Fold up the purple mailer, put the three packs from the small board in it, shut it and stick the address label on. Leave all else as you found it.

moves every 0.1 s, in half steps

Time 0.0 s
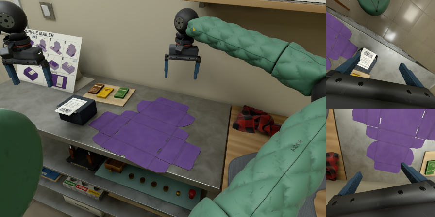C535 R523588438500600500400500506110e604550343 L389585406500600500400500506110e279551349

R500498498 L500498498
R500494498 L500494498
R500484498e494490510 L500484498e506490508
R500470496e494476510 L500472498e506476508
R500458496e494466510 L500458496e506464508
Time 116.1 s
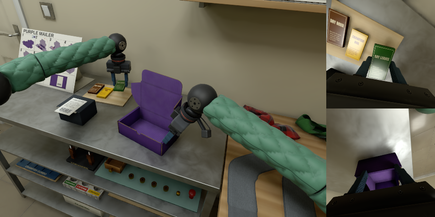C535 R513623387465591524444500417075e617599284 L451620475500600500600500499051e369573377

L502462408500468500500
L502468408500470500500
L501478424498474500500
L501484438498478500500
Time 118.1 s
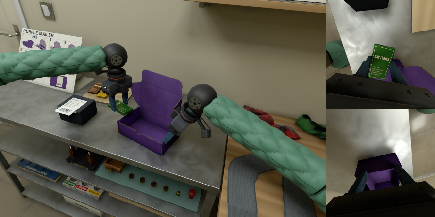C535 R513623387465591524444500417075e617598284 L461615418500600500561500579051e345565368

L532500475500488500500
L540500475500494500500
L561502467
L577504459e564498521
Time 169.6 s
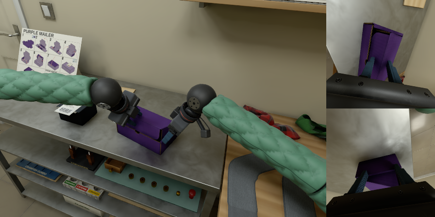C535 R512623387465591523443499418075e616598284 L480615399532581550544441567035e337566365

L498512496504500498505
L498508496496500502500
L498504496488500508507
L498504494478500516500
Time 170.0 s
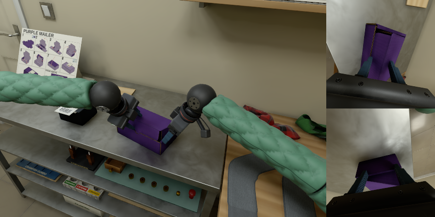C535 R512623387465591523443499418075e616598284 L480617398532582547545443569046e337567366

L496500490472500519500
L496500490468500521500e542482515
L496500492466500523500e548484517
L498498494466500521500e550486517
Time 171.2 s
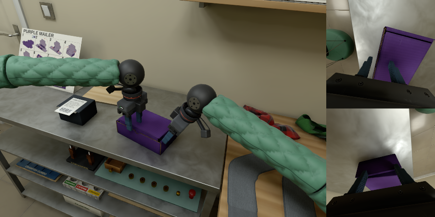C535 R512623387465591524444500417075e616598284 L478620395501600501555499584046e353563371

L500514498498500502500
L500512498
L500512498
hold
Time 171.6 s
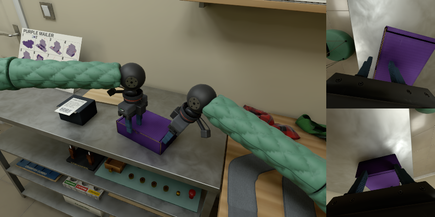C535 R512623387465591524444500417075e616598284 L478623395500600500555500584046e354564372

hold
hold
R498506498 L500488498
R500494500498500496494 L498476498
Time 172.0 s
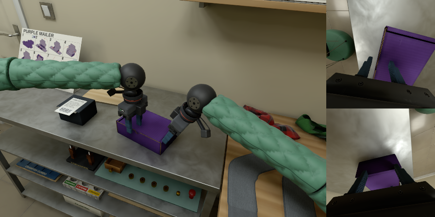C535 R512623387465591523444499417075e616598284 L478622395500600500555500584046e354564372

R502484502498500494500 L494468498504498498500
R506476508496500490475 L490466498510498494500e490488494
R512468514490498484500 L482468498514498492500e478488490
R516460522486498478477 L474470499514496492500
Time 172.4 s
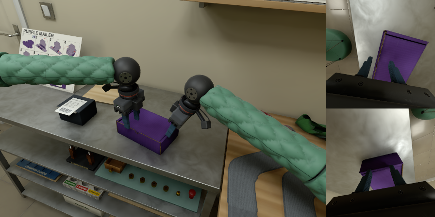C535 R514618390473595518444500417040e614593288 L475616395504600507554492584046e349561369

R519452528483500474500 L466476503512496494500
R523450530483500472480 L458478505512496494497
R523452530483500472500 L440476507516496492500
R521456526485500474493 L420472508520496488500e415512460
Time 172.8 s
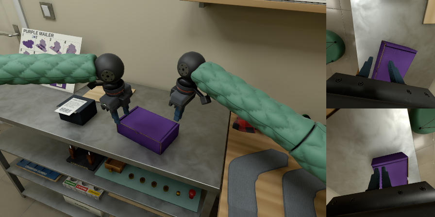C535 R519609396491599505444500417000e604580297 L465612397509598518550480584043e338561365

R516464518488498480500 L406474510522494488500e401516450
R512472510492498486500 L398476512522494488497e399526444
R508486504496500494500 L398482512522494490500e401532440
R506496500 L396482514522494490500e401536434
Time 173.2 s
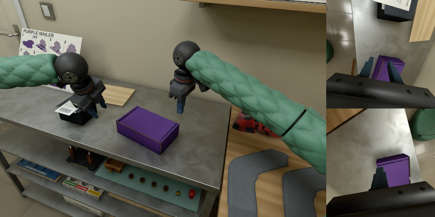C535 R521605399500600500445500417000e599574302 L443608400516593534544463581040e315565352

L396484514522494490500e405542430
L398486514520496488500e409542424
L396488512520496488500
L394488512522494488500
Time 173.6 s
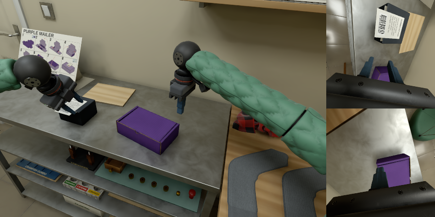C535 R521605399500600500445500417000e599574302 L421605404522585548538447576040e295573335

L400488512524494488500
L412490510522494490500
L434492507518496492500
L456492505514496492500
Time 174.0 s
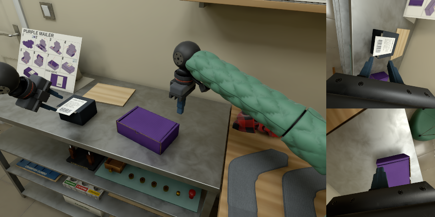C535 R521605399500600500445500417000e599574302 L404604406526575560531434569040e280583317

L470494503514496494500
L476494502514496494500
L482496500512498494500
L488496498510498494500
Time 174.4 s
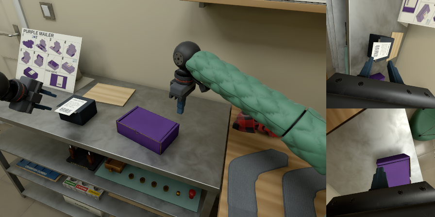C535 R521605399500600500445500417000e599574302 L399603407528568567526427563040e276586310

L494496498
hold
hold
hold
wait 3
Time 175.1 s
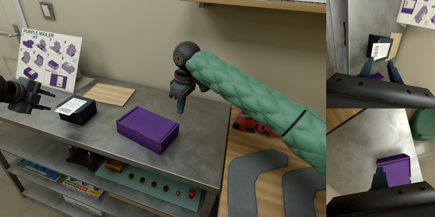C535 R521605399500600500445500417000e599574302 L399603407528567569525426562040e275587308

L502496496
hold
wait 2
Re490512508 L502504498506498498500e502516504
L504512498512498496496
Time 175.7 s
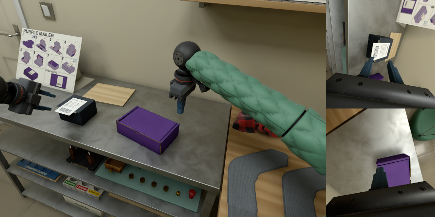C535 R521605399500600500445500417000e599574302 L399604407528565571524424560040e275588308

L504526500520498492500
R500492496 L506532500526498491493
L506546498530496489500
L510546498532496489497
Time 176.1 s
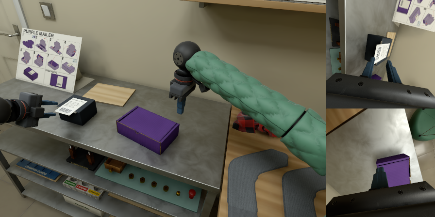C535 R521605398500600500445500417000e599575302 L400612407530549582517413546030e272592304

L508540500530498489500
L506530502524498490500
L508518508514498494500
L510508514508500498500
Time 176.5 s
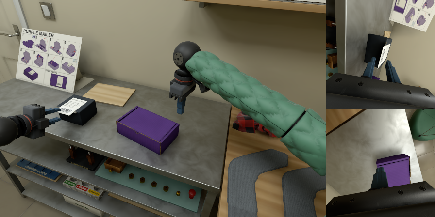C535 R521605399500600500445500417000e599575302 L402619409531535588511406533030e272594302

L512504520
L510500524
L509496526
L510496522500500500485
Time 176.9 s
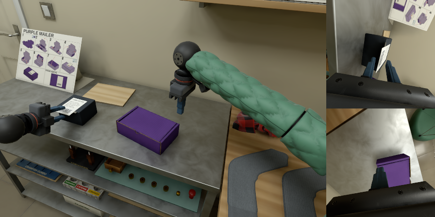C535 R521605399500600500445500417000e599575302 L404619414532534589512406532030e274594307

L506492512
L502490502500500500470
L502486498
L502490498
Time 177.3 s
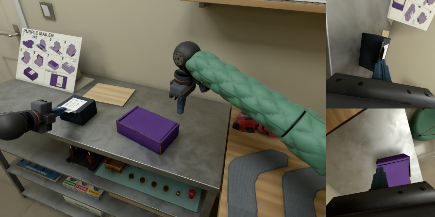C535 R521605399500600500445500417000e599575302 L404618416532534589512406532000e275593308

hold
hold
hold
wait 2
L500480494
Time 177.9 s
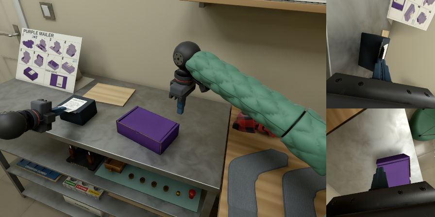C535 R521605399500600500445500417000e599575302 L404617416532534589512406532000e275593309

L500464492
L498450490
L498446492
L498444492
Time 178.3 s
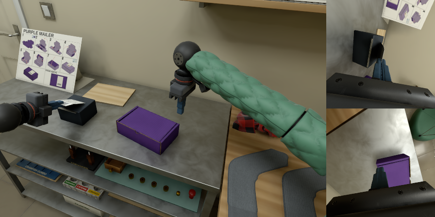C535 R521605399500600500445500417000e599575301 L404608415532534589511406532000e274592307

L502446492
L520454490500502500500
L542462489500506500500
L574472487500508500500e537476563
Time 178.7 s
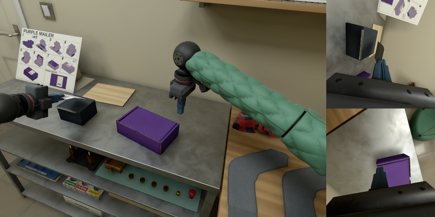C535 R521605399500600500445500417000e599575301 L409600413534534588512406532000e276591310

L598480484502508500500e550472583
L614488480502508500500e562470595
L616496478500508500500e572470597
L616496478500508500500
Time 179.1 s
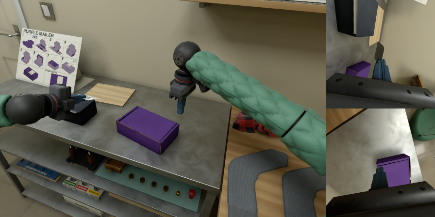C535 R521605399500600500445500417000e599575302 L432598409539534586514406531000e287584327

L614498478500508500500
L614500480500508500500
L614502480500506500500e596478590
L616502480500506500500e598476586
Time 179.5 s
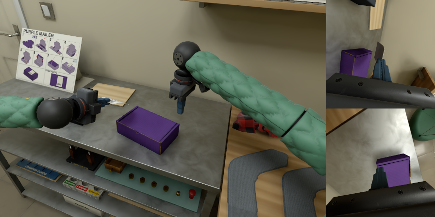C535 R521605399500600500445500417000e599575302 L456599406543534584516406530000e304580346

L616500480502508500500e604484580
L616502478500508500500e605486574
L612502478500508500500
L604502482500508500500
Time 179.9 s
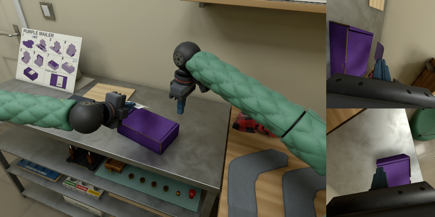C535 R521605399500600500445500417000e599575302 L480600402548534581517406529000e325575360

L594500482500508500500
L570502485500508500500e567496533
L544500489502508500500e540498519
L520496494e520506510
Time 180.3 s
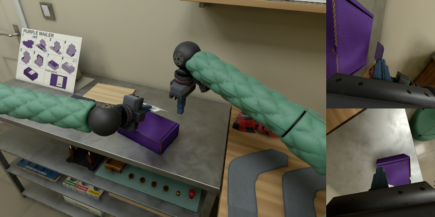C535 R521605399500600500445500417000e598575302 L492601400552534579519406528000e338574367

L508498496e512506506
Le508506504
R502498498
hold
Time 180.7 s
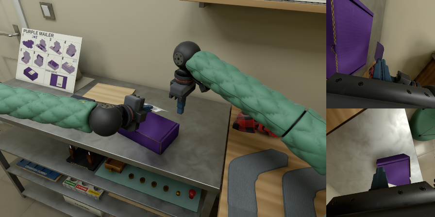C535 R521605399500600500445500417000e599574302 L493601400552534578519406528000e339574368

hold
L500510498
L500522496498500500500
L500530494
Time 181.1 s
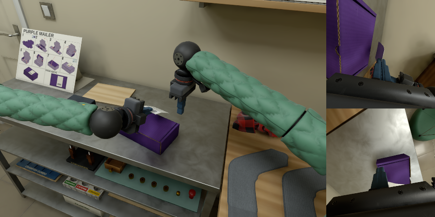C535 R521605399500600500445500417000e599574302 L493604400552534578519406529000e339576368

R498498498 L498530492
R488502504 L496530490
R472506513 L494524488
R456512521 L494524486
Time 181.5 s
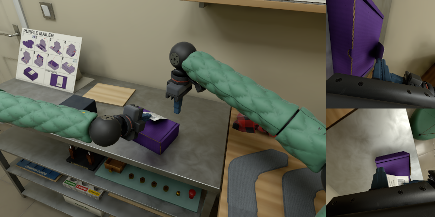C535 R517606401500600500445500417000e596575304 L492611398552534578519406529000e339580368

R445518527 L492524486
R441520529 L492524486e502512500
R443518529e445512541 L494524486e502512502
R450522525 L496522486
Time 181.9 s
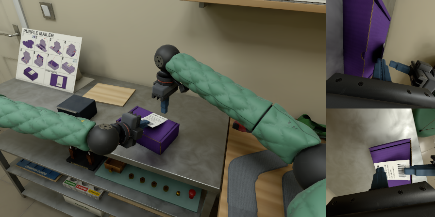C535 R505611407500600500445500417000e587577311 L490617396552534578519406529000e338582368

R458524521 L494516486
R472536511 L496512490
R488538504
R500532498
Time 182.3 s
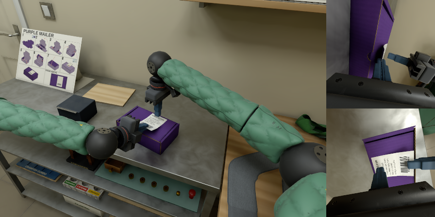C535 R500619410500600500445500417000e582580315 L489619394552534578519406529000e337584368

R502524498
R500514498
R500510498500500498500
R500510496
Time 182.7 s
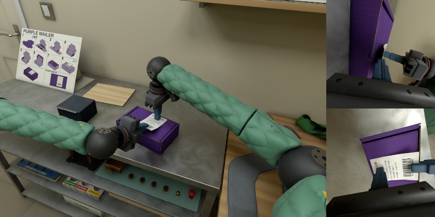C535 R500622410500600500445500417000e582583315 L489619395552534578519406529000e337584368

R500510498
R502514498
R502518498
hold
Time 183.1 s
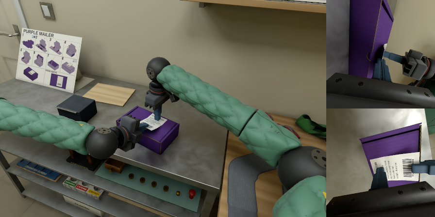C535 R500622410500600501445501417000e582583315 L489619395552534578519406528000e337584368

hold
hold
L500494496500500500510
L500490496500500500509
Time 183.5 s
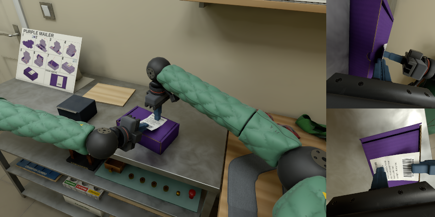C535 R500622410500600500445501417000e582583315 L489619395552534578519406528009e337584368

L500490496
L500492496
L494492488
L488488478
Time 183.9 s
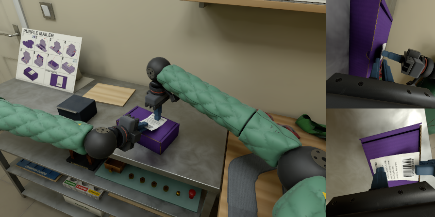C535 R500622410500600500445501417000e582583316 L488617393552534578519406529008e337584368

L481482468
L477480466500500500504
L473480471496500502500
L468480481492500506517
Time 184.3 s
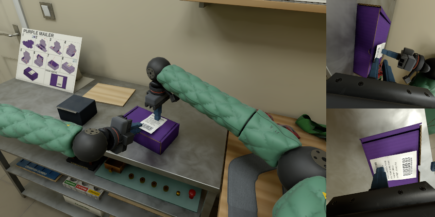C535 R500622410500600500445501417000e582583316 L483614387552536578520407530022e332582365

R502506496 L458472499486500510500e459468473
R500496496 L446466511480500514516e449456463
R494490488 L432460519474500517500
R488484478 L424456519470500519513
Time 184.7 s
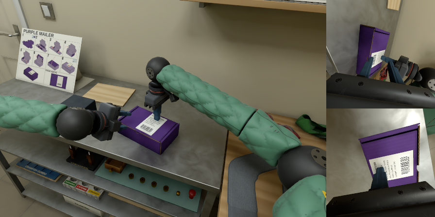C535 R499622409500600500445500417000e582583315 L470608390547553570529415544051e321574358

R481484466e500498500 L426456519472500519500
R479492462e502500498 L436460517474500517506
R483500468e500508500 L452470513480500514500
R490506480e498514502 L466480509486500510500
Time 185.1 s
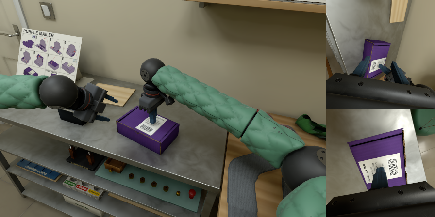C535 R495621403501600500445501417000e584582314 L458600394541569560538427557060e311569349

R498506492e496512504 L484488504492500506500
R500510496e492512506
R500510496e492510506
R500510496
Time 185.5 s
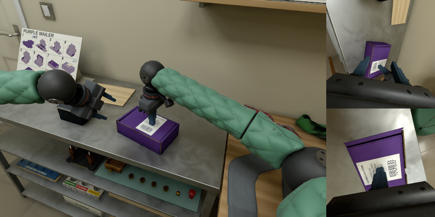C535 R495623402501600500445500417000e584582314 L456600394539571558539430559060e310568348

R500514496
R500518496
hold
R500516496
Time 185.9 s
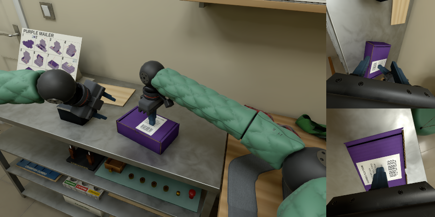C535 R495623402501600501445501417000e584582314 L456600394539571558539430559060e310568348

R500506496
R500496496
R494488488
R488482478
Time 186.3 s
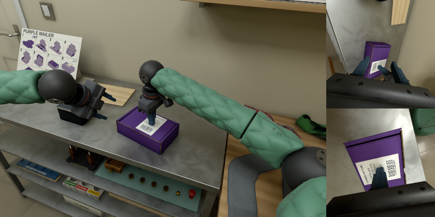C535 R494622401501600500445500417000e584582314 L457600395539571558539430559060e310568348

R481484466
R477492460
R481500468
R490504480
